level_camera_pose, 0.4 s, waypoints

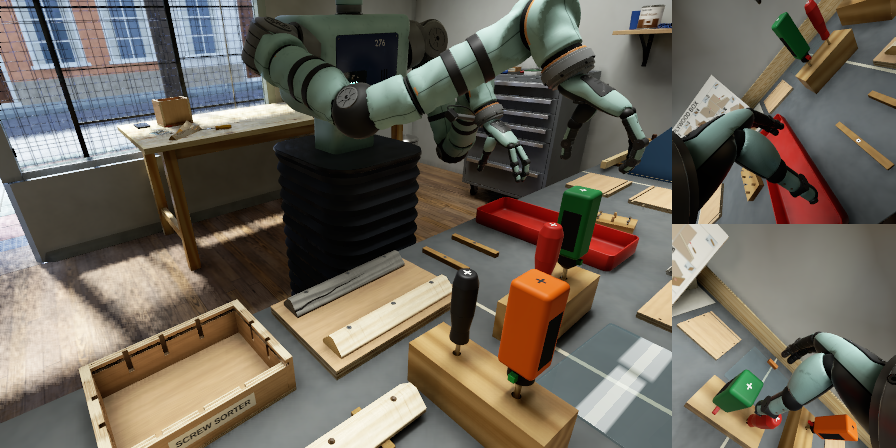R 359 170 541, 4 100 2, 59 0 -81, 67, tips 13 -1 105, 18 80 105, 3 79 105. L 354 291 848, 0 100 0, -58 0 82, 81, tips 13 10 103, 18 -89 104, 3 -89 105. Base. Camera 1251, -2 43 90, 100 5 0
R590543385504600502559500419067t500500500i500500500m500500500 L588573462500600500442500582081t500500500i500500500m500500500 B500500500

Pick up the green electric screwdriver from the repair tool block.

R590548388504600503559500419068
